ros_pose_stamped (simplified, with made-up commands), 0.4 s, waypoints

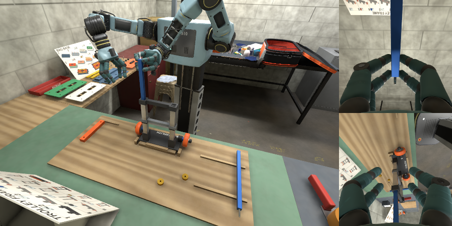R 494 -125 339, 2 34 -94, -100 6 0, 51, tips 19 -34 131, 19 34 131, -19 34 131, -19 -33 131. L 497 33 434, 98 19 0, -19 98 0, 10, tips 18 13 130, 19 -13 130, -19 -13 130, -19 12 130. Base. Camera 987 438 652, -71 -40 -58, -50 86 3
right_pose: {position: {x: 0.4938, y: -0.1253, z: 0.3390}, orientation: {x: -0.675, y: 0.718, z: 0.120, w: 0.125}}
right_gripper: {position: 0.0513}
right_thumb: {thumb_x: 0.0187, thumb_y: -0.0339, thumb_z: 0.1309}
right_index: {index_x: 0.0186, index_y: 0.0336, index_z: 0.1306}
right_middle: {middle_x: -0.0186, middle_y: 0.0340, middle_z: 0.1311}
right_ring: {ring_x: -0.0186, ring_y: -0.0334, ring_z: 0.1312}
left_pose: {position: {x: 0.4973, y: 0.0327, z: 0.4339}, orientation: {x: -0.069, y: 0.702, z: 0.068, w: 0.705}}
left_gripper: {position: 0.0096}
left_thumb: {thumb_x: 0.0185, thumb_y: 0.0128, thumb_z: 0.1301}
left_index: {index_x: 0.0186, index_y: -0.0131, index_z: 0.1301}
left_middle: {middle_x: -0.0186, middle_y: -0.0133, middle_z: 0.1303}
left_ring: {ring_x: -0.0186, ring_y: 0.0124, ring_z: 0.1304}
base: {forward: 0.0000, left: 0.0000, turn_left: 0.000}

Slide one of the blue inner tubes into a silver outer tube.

right_pose: {position: {x: 0.4938, y: -0.1251, z: 0.3390}, orientation: {x: -0.675, y: 0.718, z: 0.120, w: 0.125}}
right_gripper: {position: 0.0517}
right_thumb: {thumb_x: 0.0187, thumb_y: -0.0341, thumb_z: 0.1309}
right_index: {index_x: 0.0186, index_y: 0.0339, index_z: 0.1306}
right_middle: {middle_x: -0.0186, middle_y: 0.0343, middle_z: 0.1311}
right_ring: {ring_x: -0.0186, ring_y: -0.0338, ring_z: 0.1312}
left_pose: {position: {x: 0.4980, y: 0.0332, z: 0.3539}, orientation: {x: -0.069, y: 0.704, z: 0.068, w: 0.703}}
left_gripper: {position: 0.0000}
left_thumb: {thumb_x: 0.0185, thumb_y: -0.0043, thumb_z: 0.1221}
left_index: {index_x: 0.0186, index_y: 0.0152, index_z: 0.1136}
left_middle: {middle_x: -0.0186, middle_y: 0.0160, middle_z: 0.1132}
left_ring: {ring_x: -0.0186, ring_y: -0.0165, ring_z: 0.1131}
base: {forward: -0.0001, left: 0.0000, turn_left: 0.000}
